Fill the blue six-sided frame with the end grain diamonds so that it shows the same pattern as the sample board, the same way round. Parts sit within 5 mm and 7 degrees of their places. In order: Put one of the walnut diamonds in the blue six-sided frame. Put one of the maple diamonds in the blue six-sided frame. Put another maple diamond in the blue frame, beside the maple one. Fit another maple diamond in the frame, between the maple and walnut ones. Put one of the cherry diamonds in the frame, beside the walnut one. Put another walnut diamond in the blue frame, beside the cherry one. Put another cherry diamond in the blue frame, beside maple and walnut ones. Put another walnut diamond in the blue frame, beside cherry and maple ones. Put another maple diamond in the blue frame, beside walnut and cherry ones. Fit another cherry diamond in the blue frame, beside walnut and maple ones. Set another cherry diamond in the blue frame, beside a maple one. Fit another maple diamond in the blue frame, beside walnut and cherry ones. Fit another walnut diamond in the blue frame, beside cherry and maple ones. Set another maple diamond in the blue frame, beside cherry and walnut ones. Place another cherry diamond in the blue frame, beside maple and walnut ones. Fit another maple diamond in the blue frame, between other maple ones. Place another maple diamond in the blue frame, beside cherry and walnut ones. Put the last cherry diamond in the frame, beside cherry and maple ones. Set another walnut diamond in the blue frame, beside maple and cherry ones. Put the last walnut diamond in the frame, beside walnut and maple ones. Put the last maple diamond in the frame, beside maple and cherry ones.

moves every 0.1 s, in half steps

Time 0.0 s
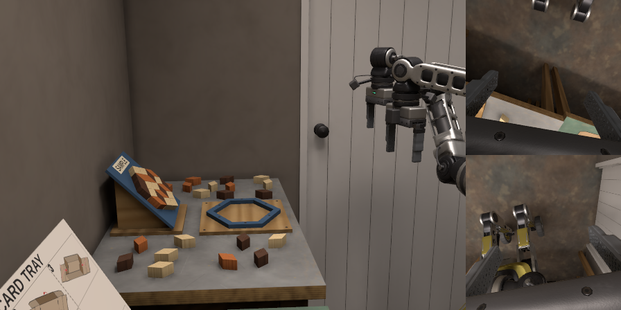C512 R611562609500600500480500598110e666534647 L606567547500600500520500402110e651529493

hold
B501500496
B504500487
B509500475
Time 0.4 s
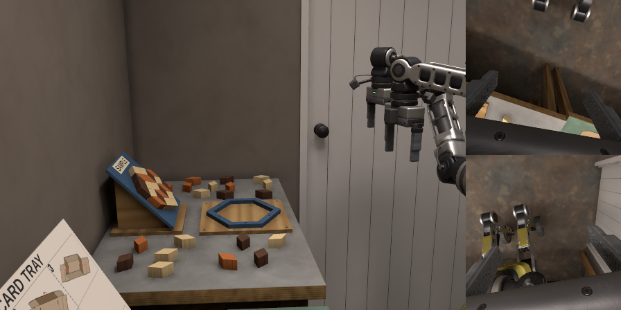C512 R611562611500600500482500598110e667534647 L605567549500600500518500402110e649529493

B514500462
B517499451
R500500502 L500500502 B520499442
B523499435
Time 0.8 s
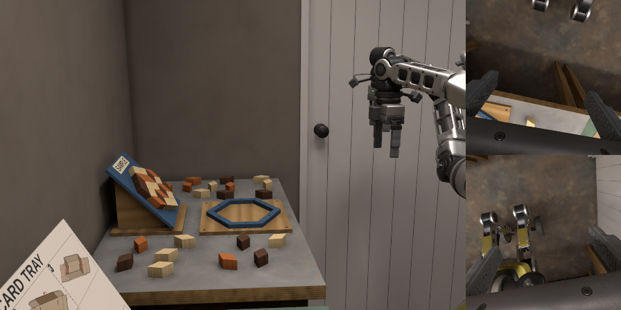C512 R614562622500600500498500600110e674534649 L598567562500600500502500400110e635529499

B524498429
B525498427
R502500501 L500500502 B525498426
B525498428
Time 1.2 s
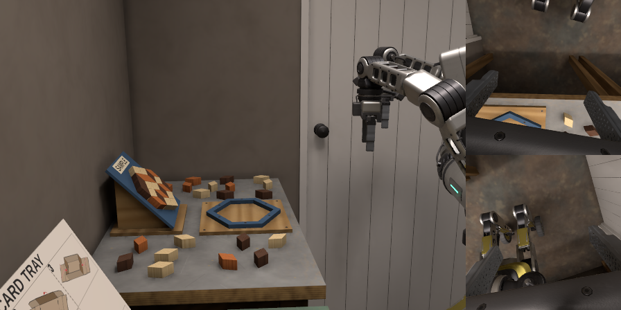C512 R622562636500600500521500598110e686534649 L592567582500600500479500402110e614529512

B523499433
B521499439
B518499447
B515499457
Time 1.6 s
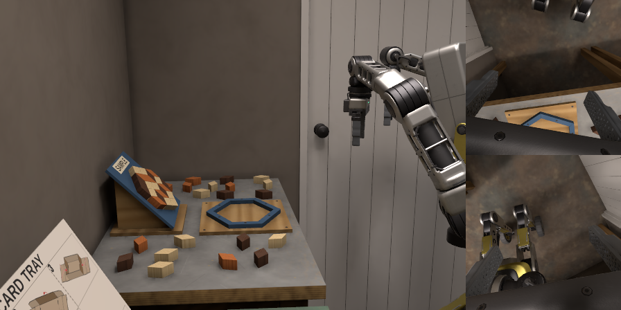C512 R630562647500600500538500592110e696534647 L591567598500600500462500408110e599529527

B511500469
R498500499 L500500498 B506500481
B503500493
B507500504
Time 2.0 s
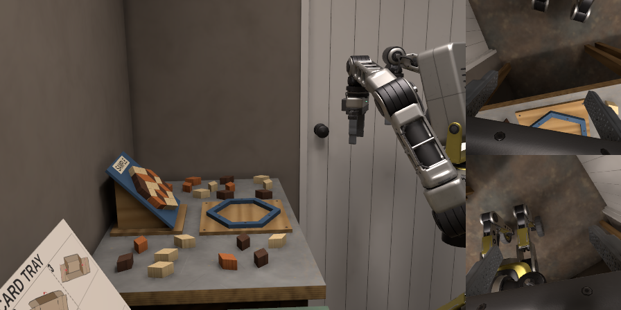C512 R632562649500600500543500590110e699534646 L591567602500600500457500410110e594529532

B517500512
B528500518
B539501524
L498500499 B548502530
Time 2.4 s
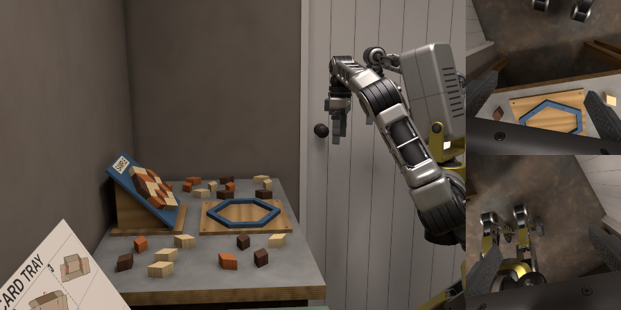C512 R613562653500600500537500593110e684534653 L575567603500600500463500407110e585529533

R496500499 B555502534
B560502537
B563502540
B564502541
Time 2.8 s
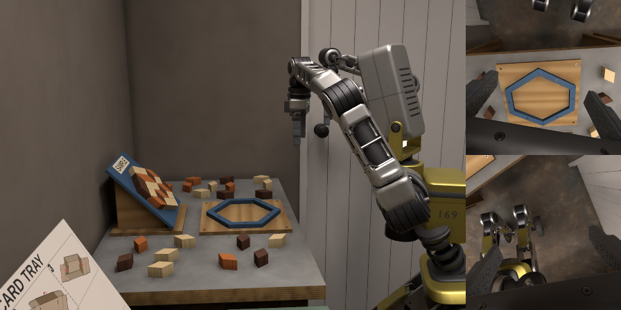C512 R576562656500600500525500597110e647533664 L544567603500600500474500403110e563528534

B563502540
R500500500 L500500500 B560502538
B555502535
B549502531
